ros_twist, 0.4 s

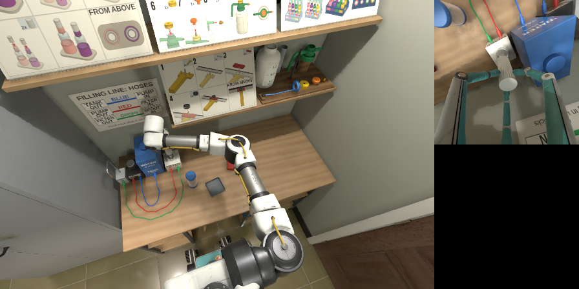R 702 71 1086, 29 -1 -96, 80 55 24, 34, tips 0 -23 198, 20 11 199, -21 13 199. Camera 45 -25 2018, 51 -17 -84, -31 -95 0

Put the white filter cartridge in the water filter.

twist: {linear: {x: -0.001, y: 0.000, z: -0.041}, angular: {x: 0.00, y: 0.00, z: 0.00}}
gripper: {position: 0.020}
thumb: {thumb_x: 0.000, thumb_y: 0.000, thumb_z: 0.000}
index: {index_x: 0.000, index_y: 0.000, index_z: 0.000}
middle: {middle_x: 0.000, middle_y: 0.000, middle_z: 0.000}
